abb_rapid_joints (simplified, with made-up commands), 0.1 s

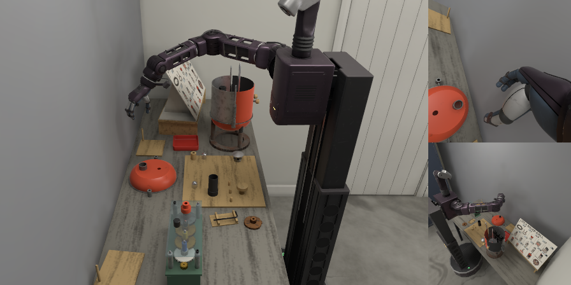R joints 93 45 -104 83 85 -45 6, 604 -183 305, 0 -10 -100, 83 55 -5, 54, tips 12 6 105, 20 73 106, 5 73 105, -8 34 55, -18 33 50. Torso joints 802. Base. Camera 414 1137 983, -7 -85 -52, -100 6 3
MoveAbsJ [93.3,45.0,-104.4,83.0,85.4,-44.9,6.3], v10, fine, tool0;
g_MoveTo 53.9;
Set_thumb [12.3,6.3,104.7];
Set_index [20.0,72.7,105.5];
Set_middle [5.0,72.9,105.3];
Set_ring [-8.3,33.8,55.1];
Set_little [-18.0,32.7,50.0];
Set_torso [802.2];
Set_base [0.0,0.0,0.0];

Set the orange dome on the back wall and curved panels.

MoveAbsJ [89.9,41.7,-108.6,81.8,75.5,-41.1,23.6], v300, fine, tool0;
g_MoveTo 54.1;
Set_thumb [12.2,6.1,104.7];
Set_index [19.8,73.2,105.5];
Set_middle [5.1,72.8,105.3];
Set_ring [-8.3,33.9,54.9];
Set_little [-17.7,32.7,50.0];
Set_torso [798.5];
